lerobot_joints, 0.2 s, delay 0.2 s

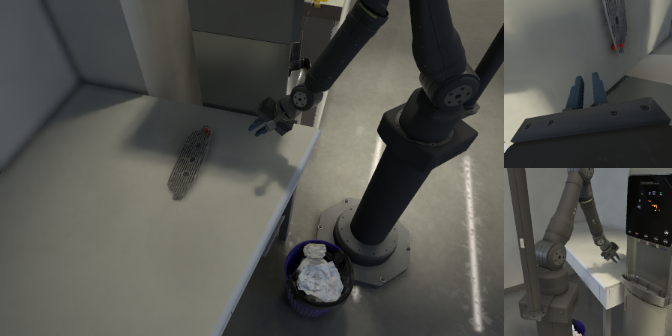R joints 25 38 115 45 -17 64, 473 -264 74, 46 -44 -77, 51 -57 64, 18. Camera 864 397 879, -30 -53 -79, -87 50 0
{"j1.pos": 25.3, "j2.pos": 38.4, "j3.pos": 115.4, "j4.pos": 44.9, "j5.pos": -16.7, "j6.pos": 64.3, "grip.pos": 16}

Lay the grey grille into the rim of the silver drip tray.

{"j1.pos": 20.7, "j2.pos": 51.6, "j3.pos": 102.3, "j4.pos": 36.7, "j5.pos": -34.6, "j6.pos": 72.3, "grip.pos": 16}
